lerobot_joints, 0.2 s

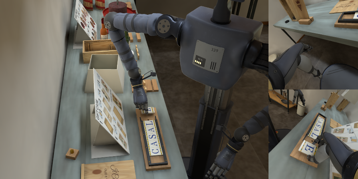R joints 27 83 -122 110 72 26 -27, 95 -321 833, -13 15 -98, 71 70 1, 30, tips 15 14 124, 15 74 125, 6 45 63, -10 43 56, -22 42 51. L joints -47 21 -20 108 -29 -19 65, 187 149 772, 4 -31 -95, -99 -11 -1, 96, tips 15 12 123, 21 -106 124, 4 -106 125, -12 -107 122, -28 -104 102. Torso joints 861. Base. Camera 1149 413 1960, -63 -49 -61, -61 79 0
{"right_j1.pos": 26.9, "right_j2.pos": 83.1, "right_j3.pos": -121.6, "right_j4.pos": 110.1, "right_j5.pos": 72.2, "right_j6.pos": 26.0, "right_j7.pos": -26.8, "right_grip.pos": 31, "right_thumb_x.pos": 15.1, "right_thumb_y.pos": 14.4, "right_thumb_z.pos": 124.1, "right_index_x.pos": 15.0, "right_index_y.pos": 73.8, "right_index_z.pos": 125.3, "right_middle_x.pos": 6.3, "right_middle_y.pos": 44.7, "right_middle_z.pos": 62.6, "right_ring_x.pos": -9.9, "right_ring_y.pos": 42.8, "right_ring_z.pos": 55.9, "right_little_x.pos": -21.8, "right_little_y.pos": 41.6, "right_little_z.pos": 51.0, "left_j1.pos": -46.8, "left_j2.pos": 21.0, "left_j3.pos": -20.1, "left_j4.pos": 107.5, "left_j5.pos": -28.6, "left_j6.pos": -18.9, "left_j7.pos": 64.6, "left_grip.pos": 100, "left_thumb_x.pos": 15.1, "left_thumb_y.pos": 12.0, "left_thumb_z.pos": 123.1, "left_index_x.pos": 21.1, "left_index_y.pos": -105.7, "left_index_z.pos": 124.2, "left_middle_x.pos": 4.0, "left_middle_y.pos": -106.2, "left_middle_z.pos": 125.3, "left_ring_x.pos": -12.5, "left_ring_y.pos": -106.9, "left_ring_z.pos": 121.5, "left_little_x.pos": -28.1, "left_little_y.pos": -104.4, "left_little_z.pos": 102.2, "t1.pos": 861.5, "forward.pos": 0.0, "left.pos": 0.0, "turn_left.pos": 0.0}

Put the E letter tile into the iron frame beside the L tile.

{"right_j1.pos": 26.0, "right_j2.pos": 80.5, "right_j3.pos": -121.3, "right_j4.pos": 107.4, "right_j5.pos": 73.1, "right_j6.pos": 27.0, "right_j7.pos": -26.7, "right_grip.pos": 15, "right_thumb_x.pos": 16.3, "right_thumb_y.pos": 31.2, "right_thumb_z.pos": 121.3, "right_index_x.pos": 16.2, "right_index_y.pos": 59.1, "right_index_z.pos": 122.2, "right_middle_x.pos": 6.3, "right_middle_y.pos": 44.9, "right_middle_z.pos": 63.3, "right_ring_x.pos": -10.0, "right_ring_y.pos": 43.0, "right_ring_z.pos": 55.8, "right_little_x.pos": -21.4, "right_little_y.pos": 41.6, "right_little_z.pos": 50.9, "left_j1.pos": -46.8, "left_j2.pos": 21.0, "left_j3.pos": -20.1, "left_j4.pos": 107.5, "left_j5.pos": -28.6, "left_j6.pos": -18.8, "left_j7.pos": 64.6, "left_grip.pos": 100, "left_thumb_x.pos": 15.1, "left_thumb_y.pos": 12.0, "left_thumb_z.pos": 123.1, "left_index_x.pos": 21.1, "left_index_y.pos": -105.7, "left_index_z.pos": 124.2, "left_middle_x.pos": 4.0, "left_middle_y.pos": -106.2, "left_middle_z.pos": 125.3, "left_ring_x.pos": -12.5, "left_ring_y.pos": -106.9, "left_ring_z.pos": 121.5, "left_little_x.pos": -28.1, "left_little_y.pos": -104.4, "left_little_z.pos": 102.2, "t1.pos": 861.5, "forward.pos": 0.0, "left.pos": 0.0, "turn_left.pos": 0.0}
